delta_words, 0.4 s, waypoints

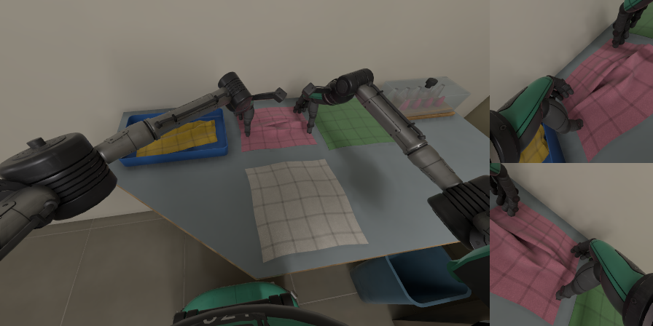R 208 443 528, -8 100 -1, -24 -1 97, 90, tips 15 -7 125, 21 100 126, 4 96 127, -13 97 124, -31 95 107. L 19 443 495, 9 100 1, -4 1 -100, 60, tips 15 -10 124, 21 -85 125, 4 -85 125, -12 -85 122, -28 -88 109. Base. Head -9 46. Camera 471, 1 80 60, 100 -2 0

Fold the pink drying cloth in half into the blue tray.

R left 1 up 1 near 2 open 6t500495498i500506498m500510497r500510498l502508496 L right 1 near 1 tipaway 0 open 36t500521499i500481500m500479500r500478499l499484494 B500500500 E499500
